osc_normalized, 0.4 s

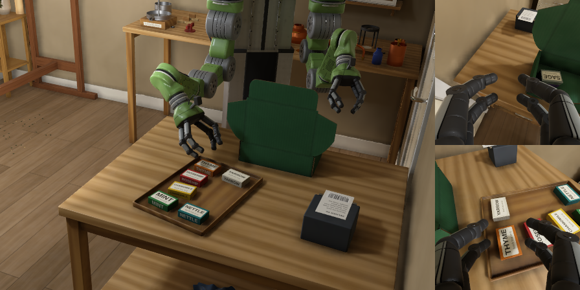R 643 -330 84, 61 45 -64, 59 -81 -1, 59, tips 18 -37 147, 18 37 146, -18 37 146, -18 -37 146. L 540 140 162, 75 -13 -65, -17 -98 0, 31, tips 18 23 147, 18 -24 147, -18 -24 147, -18 24 147. Base. Camera 1992 -539 808, -87 16 -46, 15 99 5

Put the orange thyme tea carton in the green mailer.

[0.056, 0.046, -0.234, 0.000, 0.000, 0.000, 0.07, 0.000, 0.000, 0.000, 0.000, 0.000, 0.000, 0.000, 0.000, 0.000, 0.000, 0.000, 0.000, 0.003, 0.001, -0.002, 0.000, 0.000, 0.000, 0.50, 0.000, 0.000, 0.000, 0.000, 0.000, 0.000, 0.000, 0.000, 0.000, 0.000, 0.000, 0.000, 0.000, 0.000, 0.000]
